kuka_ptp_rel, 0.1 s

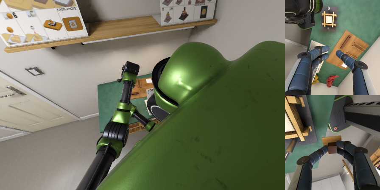R joints 1 -18 113 6 -71 -161, 359 -175 948, -23 31 -92, -92 23 31, 17, tips 0 -17 145, 12 17 146, -12 17 146. L joints -63 49 63 -27 -82 -139, 433 -376 1202, -1 0 -100, 94 -33 -1, 16, tips 0 17 146, 12 -16 146, -12 -16 147. Torso joints 809. Base. Head -54 57. Camera 74 -59 1801, 32 -43 -84, -81 -59 0

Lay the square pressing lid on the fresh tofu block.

R: PTP_REL {A1 0.47, A2 0.44, A3 0.61, A4 -3.54, A5 2.19, A6 -0.36}
R: GRIP(2.3)
L: GRIP(17.1)
